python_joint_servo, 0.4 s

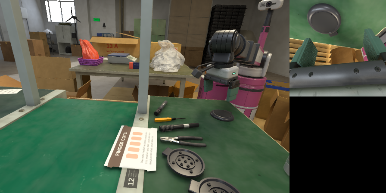R joints 38 97 121 149 4 -106 23, 553 -473 88, -9 15 -98, -88 -48 1, 94. Camera 1118 -732 269, -93 -4 -36, -6 100 4
arm.servo_j([0.671, 1.694, 0.121, 0.149, 0.063, -1.859, 0.409])
arm.gripper.move(0.094)

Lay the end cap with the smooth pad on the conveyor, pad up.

arm.servo_j([0.655, 1.652, 0.125, 0.152, 0.170, -1.869, 0.679])
